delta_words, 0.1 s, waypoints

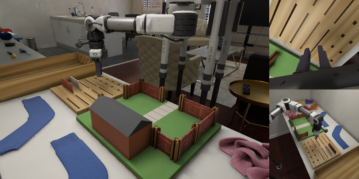R -167 285 768, 1 100 0, -4 0 100, 20. Base. Camera 406, 0 43 90, 100 0 0

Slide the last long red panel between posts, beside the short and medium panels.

R left 32 down 1 away 7 cw 10 B500500500
